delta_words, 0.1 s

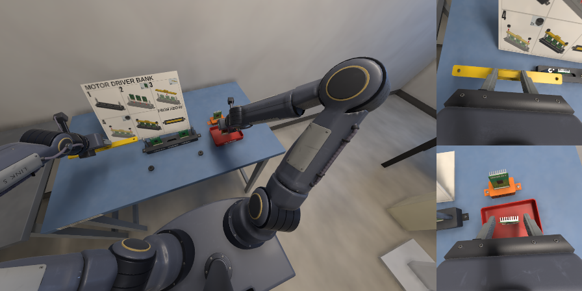R 42 570 506, -15 82 55, 97 1 25, 62. L -474 486 329, -20 82 54, 94 0 34, 49. Base. Camera 646, 0 83 56, 100 0 0

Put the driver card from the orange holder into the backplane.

R left 6 up 32 away 12 ccw 2 L up 1 tipaway 0 close 10 B500500500
